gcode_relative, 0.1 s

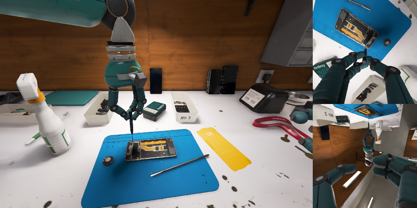R 338 -223 932, 50 87 0, -87 50 -1, 33, tips 0 -26 130, 12 25 131, -12 24 131. L 475 72 865, 1 0 -100, -58 82 0, 0, tips 0 9 145, 12 -7 147, -12 2 144. Base. Head -1 29. Camera 199 -1 1047, 88 -1 -48, -1 -100 0

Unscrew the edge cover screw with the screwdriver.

T1 G91 G1 X0.0 Y0.0 Z0.0 A0.0 B0.0 C0.0 S33.7
T2 G91 G1 X0.1 Y-0.1 Z0.6
